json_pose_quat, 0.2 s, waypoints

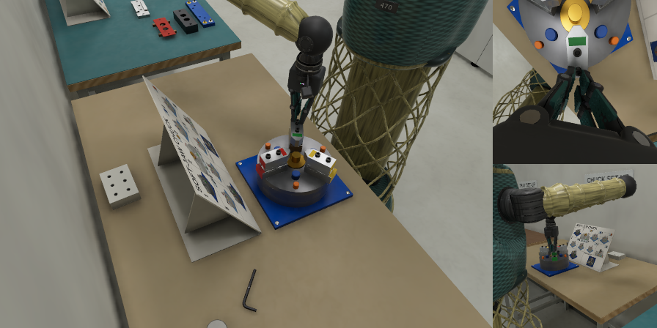R 496 -67 169, 1 0 -100, 21 -98 1, 11. Base. Camera 1197 246 832, -53 -37 -76, -58 81 1
{"arm": {"position": [0.496, -0.067, 0.169], "rotation": [0.003, 0.995, 0.103, 0.003], "gripper": 0.011}, "base": [0.000, 0.000, 0.000]}

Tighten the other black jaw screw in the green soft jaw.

{"arm": {"position": [0.496, -0.060, 0.168], "rotation": [-0.002, 0.994, -0.106, 0.002], "gripper": 0.000}}
